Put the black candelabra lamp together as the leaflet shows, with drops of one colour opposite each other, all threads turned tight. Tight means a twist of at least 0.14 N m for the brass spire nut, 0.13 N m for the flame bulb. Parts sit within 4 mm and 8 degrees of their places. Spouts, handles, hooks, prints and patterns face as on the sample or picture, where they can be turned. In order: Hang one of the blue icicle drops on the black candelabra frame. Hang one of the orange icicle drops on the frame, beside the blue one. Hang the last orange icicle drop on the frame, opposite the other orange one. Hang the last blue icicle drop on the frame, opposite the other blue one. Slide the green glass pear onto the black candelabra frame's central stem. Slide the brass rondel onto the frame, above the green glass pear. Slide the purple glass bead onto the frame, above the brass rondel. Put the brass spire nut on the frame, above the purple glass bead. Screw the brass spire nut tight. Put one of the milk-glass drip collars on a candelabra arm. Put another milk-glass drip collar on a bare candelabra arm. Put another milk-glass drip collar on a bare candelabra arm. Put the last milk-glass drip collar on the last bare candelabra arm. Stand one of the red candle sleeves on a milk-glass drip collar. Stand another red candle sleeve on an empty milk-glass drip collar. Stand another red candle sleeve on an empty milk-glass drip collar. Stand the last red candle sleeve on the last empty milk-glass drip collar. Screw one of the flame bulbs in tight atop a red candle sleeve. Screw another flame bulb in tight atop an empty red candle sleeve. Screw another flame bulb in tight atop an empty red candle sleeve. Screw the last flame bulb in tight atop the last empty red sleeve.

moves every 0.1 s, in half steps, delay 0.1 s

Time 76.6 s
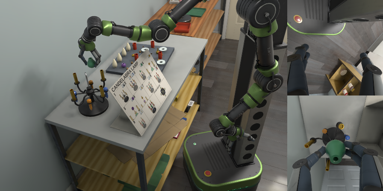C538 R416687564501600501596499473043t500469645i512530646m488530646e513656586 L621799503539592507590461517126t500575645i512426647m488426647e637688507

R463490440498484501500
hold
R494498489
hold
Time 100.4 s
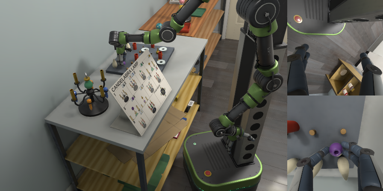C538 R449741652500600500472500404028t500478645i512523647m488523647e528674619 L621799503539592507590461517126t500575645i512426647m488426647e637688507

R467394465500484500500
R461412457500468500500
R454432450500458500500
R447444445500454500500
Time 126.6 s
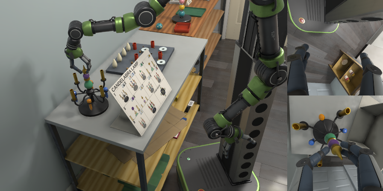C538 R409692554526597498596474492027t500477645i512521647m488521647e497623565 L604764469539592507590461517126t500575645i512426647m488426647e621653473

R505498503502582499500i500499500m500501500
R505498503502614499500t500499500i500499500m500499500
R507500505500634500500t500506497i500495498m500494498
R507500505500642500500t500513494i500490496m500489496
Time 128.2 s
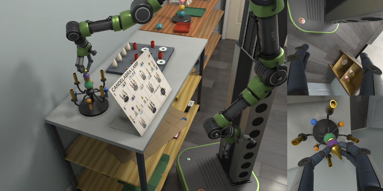C538 R410692554486597479446474420018t500481645i512517646m488517646e493618564 L604764469539592507590461517126t500575645i512426647m488426647e621653473

R506498495500646500500t500514495i500490496m500490497
R505498493500646500500t500516494i500489496m500489496
R502498493500646500500
R501496494500646500500
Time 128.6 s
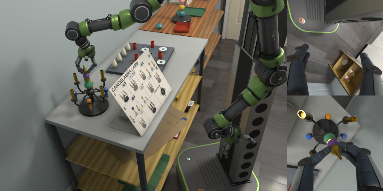C538 R410692554474597497405474485018t500481645i512516646m488517646e492617564 L604764469539592507590461517126t500575645i512426647m488426647e621653473

R501496494498648501500t500515494
R499498496498648501500
R496498495498648501500
R496496495498648501500
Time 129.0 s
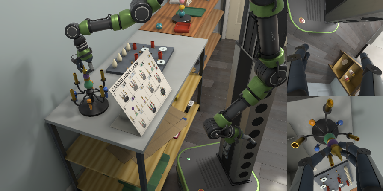C538 R410692553480596518425473561018t500482644i512516646m488517646e493618565 L604764469539592507590461517126t500575645i512426647m488426647e621653473

R496496498498648501500
R494498499500648503500
R496498501500648503500
R496498501500648503500
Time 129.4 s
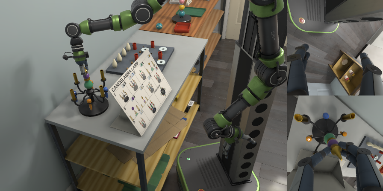C538 R410692553500596527496473596018t500482644i512516646m488517646e494620565 L604764469539592507590461517126t500575645i512426647m488426647e621653473

R497496502500648503500
R497498505500642503500
R498498504500620503500
R500498503501592504500
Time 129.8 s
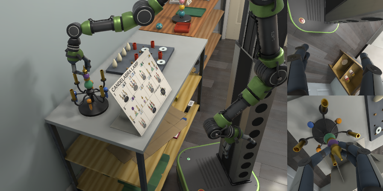C538 R409692553518596520562473574018t500482644i512516646m488517646e496622566 L604764469539592507590461517126t500575645i512426647m488426647e621653473

R501496502501556502500t500510497i500492497m500493497
R500496500501528502500
hold
hold
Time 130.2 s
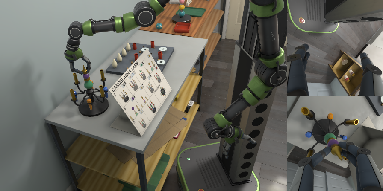C538 R409692553525597508591474533019t500481645i512517646m488517646e496623566 L604764469539592507590461517126t500575645i512426647m488426647e621653473

hold
hold
R503496500500498500500t500505499i500495499m500495499
R503496500500494500500t500499500i500499500m500499500
R503498498500474500500t500499500i500501500m500502500
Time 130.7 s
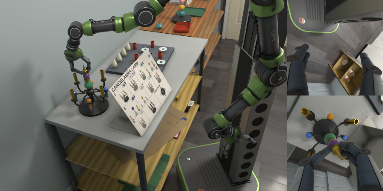C538 R409692553524597509591474533020t500481645i512518647m488518646e497623565 L604764469539592507590461517126t500575645i512426647m488426647e621653473

R503498498500448500500t500497500i500503500m500503500
R505498496500414500500t500497500i500503500m500504500
R508498497500384500500
R508498497500366500500i500503500
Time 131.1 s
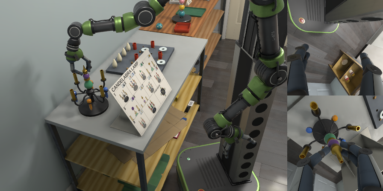C538 R409692553521596516575474560026t500478645i512521647m488522647e496623565 L604764469539592507590461517126t500575645i512426647m488426647e621653473

R509498495500358500500t500498500
R508498497497354500500m500501500
R509498498497354500500
R508498501497354500500
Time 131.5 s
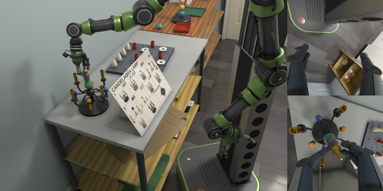C538 R410692553502596527508473596030t500476645i512523647m488523647e495621566 L604764469539592507590461517126t500575645i512426647m488426647e621653473

R508498501499354498500
R510496503499354498500
R508496501499354498500
R508498504499354498500
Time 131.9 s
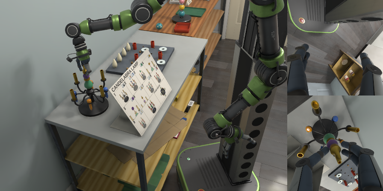C538 R410692553482596519434474570030t500476645i512523647m488523647e493619565 L604764469539592507590461517126t500575645i512426647m488426647e621653473

R507498505499354498500
R505498506499354498500
R505496506499354498500
R504496505500354500500
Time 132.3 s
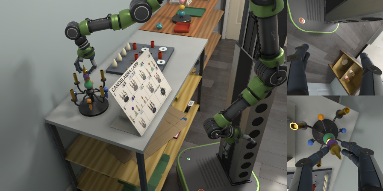C538 R410692554474596499404474498030t500476645i512523647m488523647e492617565 L604764469539592507590461517126t500575645i512426647m488426647e621653473

R504498505502354499500
R501498504502354499500
R498496504502354499500
R498496504500354500500
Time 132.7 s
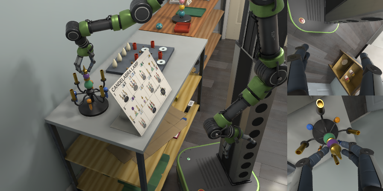C538 R410692554481596482430474434030t500476645i512523647m488523647e493618564 L604764469539592507590461517126t500575645i512426647m488426647e621653473

R497498502500354500500
R498498501500354500500
R497498500501354502500
R499498498501354502500
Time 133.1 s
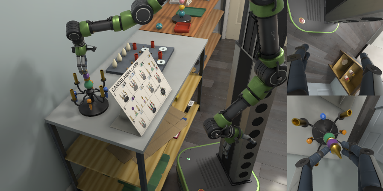C538 R409692554504596473512473405030t500476645i512523647m488523647e494619564 L604764469539592507590461517126t500575645i512426647m488426647e621653473

R499498498501354502500
R498498497501354502500
R498498497500360503500
R499498498500380503500
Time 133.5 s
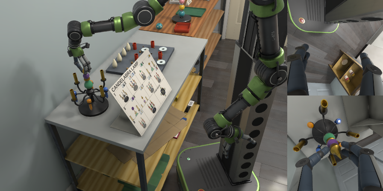C538 R409692554523596485579473446030t500476645i512523647m488523647e496622564 L604764469539592507590461517126t500575645i512426647m488426647e621653473

R499498498500408503500
R500498500501444502500
hold
hold
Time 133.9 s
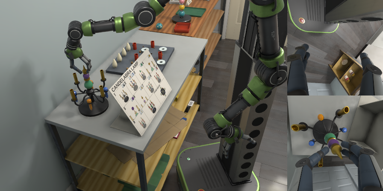C538 R409692554526597498596474490030t500476645i512523647m488523647e496623565 L604764469539592507590461517126t500575645i512426647m488426647e621653473

hold
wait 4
R504498499
hold
hold
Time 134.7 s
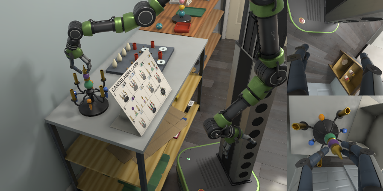C538 R409692554526597498596474492030t500476645i512523647m488523647e496623565 L604764469539592507590461517126t500575645i512426647m488426647e621653473

hold
R504498502498500501500t500503501i500495500m500495500
R504496502498502501500t500504501i500494500
R504496502498520501500i500494500m500495500
R504498502499546498500t500506500i500494500m500495500
